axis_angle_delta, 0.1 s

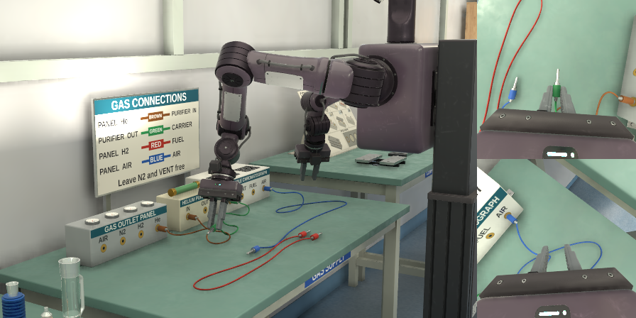R 466 -319 838, 29 -31 -91, -72 -69 0, 31. L 460 271 808, -8 43 -90, 99 17 0, 14. Base. Camera -529 1766 1307, 51 -84 -17, -85 -52 0

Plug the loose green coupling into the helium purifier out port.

right position: 0.1 -0.1 -0.1; rotation: 0.98 0.07 0.18 0.1
left position: 1.0 -3.0 -0.1; rotation: 0.03 -0.02 -1.00 15.0; gripper: 0.0
base: 0.0 0.0 0.0
